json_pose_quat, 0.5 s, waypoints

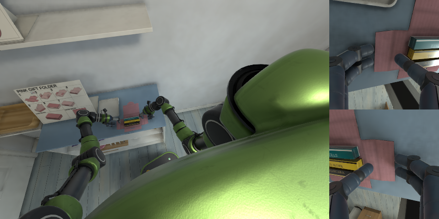R 489 -92 28, 10 31 -94, -29 -90 -33, 33, tips 0 -26 145, 12 24 147, -12 24 147. L 562 132 28, -10 -31 -95, -29 -90 33, 32, tips 0 25 145, 12 -24 147, -12 -24 147. Base. Camera 89 -32 893, 40 -23 -89, -51 -86 0
{"right": {"position": [0.489, -0.092, 0.028], "rotation": [0.164, -0.974, 0.156, -0.025], "gripper": 0.033, "thumb": [0.000, -0.026, 0.145], "index": [0.012, 0.024, 0.147], "middle": [-0.012, 0.024, 0.147]}, "left": {"position": [0.562, 0.132, 0.028], "rotation": [0.164, 0.974, -0.156, -0.026], "gripper": 0.032, "thumb": [0.000, 0.025, 0.145], "index": [0.012, -0.024, 0.147], "middle": [-0.012, -0.024, 0.147]}, "base": [0.000, 0.000, 0.000]}

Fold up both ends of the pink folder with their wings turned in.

{"right": {"position": [0.489, -0.092, 0.020], "thumb": [0.000, -0.025, 0.145], "index": [0.012, 0.025, 0.146], "middle": [-0.012, 0.025, 0.146]}, "left": {"position": [0.562, 0.132, 0.020], "rotation": [0.163, 0.974, -0.156, -0.026], "gripper": 0.034, "thumb": [0.000, 0.026, 0.146], "index": [0.012, -0.026, 0.147], "middle": [-0.012, -0.025, 0.147]}}
